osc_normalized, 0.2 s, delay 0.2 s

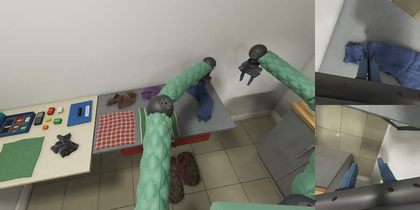R 771 -577 911, 0 0 -100, 94 35 0, 47. L 922 -336 836, 24 6 -97, -94 -22 -24, 4. Base. Camera 145 148 1645, 64 -13 -75, -28 -96 -7

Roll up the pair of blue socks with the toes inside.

[0.000, 0.002, 0.001, 0.000, 0.000, 0.000, 0.15, 0.063, 0.045, -0.056, 0.000, -0.011, 0.030, 0.98, 0.000, 0.000, 0.000]
